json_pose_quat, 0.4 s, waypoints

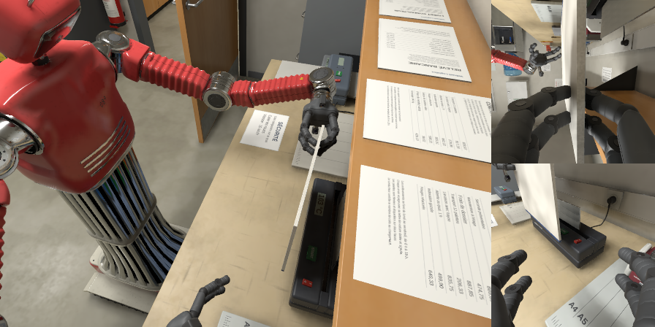R 632 -332 191, 58 72 -38, 78 -62 1, 110, tips 18 -63 147, 18 63 147, -18 63 147, -18 -63 147. L 710 66 291, 9 -99 -12, 100 9 2, 0, tips 19 8 146, 18 -8 145, -18 -8 146, -18 9 146. Camera 692 -477 816, -19 63 -75, 96 30 0
{"right": {"position": [0.632, -0.332, 0.191], "rotation": [0.240, -0.746, -0.363, -0.504], "gripper": 0.110, "thumb": [0.018, -0.063, 0.147], "index": [0.018, 0.063, 0.147], "middle": [-0.018, 0.063, 0.147], "ring": [-0.018, -0.063, 0.147]}, "left": {"position": [0.710, 0.066, 0.291], "rotation": [0.495, 0.508, 0.548, -0.443], "gripper": 0.000, "thumb": [0.019, 0.008, 0.146], "index": [0.018, -0.008, 0.145], "middle": [-0.018, -0.008, 0.146], "ring": [-0.018, 0.009, 0.146]}}

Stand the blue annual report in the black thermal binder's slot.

{"right": {"position": [0.641, -0.269, 0.182], "rotation": [0.214, -0.763, -0.325, -0.516], "ring": [-0.018, -0.062, 0.147]}, "left": {"position": [0.806, 0.065, 0.277], "rotation": [0.599, 0.401, 0.613, -0.323], "thumb": [0.019, -0.018, 0.130], "index": [0.018, 0.024, 0.127], "middle": [-0.018, 0.025, 0.126], "ring": [-0.018, -0.028, 0.121]}}
